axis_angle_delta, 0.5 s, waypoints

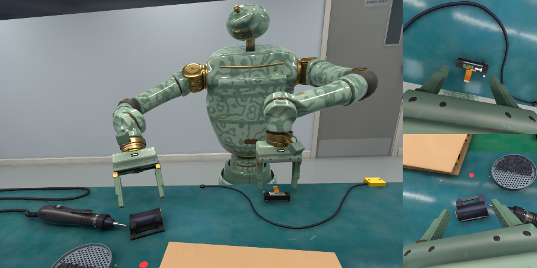R 666 -333 72, 62 26 -74, 39 -92 0, 86. L 566 20 46, 5 0 -100, 2 -100 0, 83. Camera 1141 -127 392, -94 -9 -31, -8 100 -6

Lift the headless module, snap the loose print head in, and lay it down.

right position: 2.8 1.3 -4.2; rotation: -0.89 -0.45 0.09 0.5
left position: 0.0 -0.2 -3.4; rotation: -0.14 0.09 -0.99 1.7
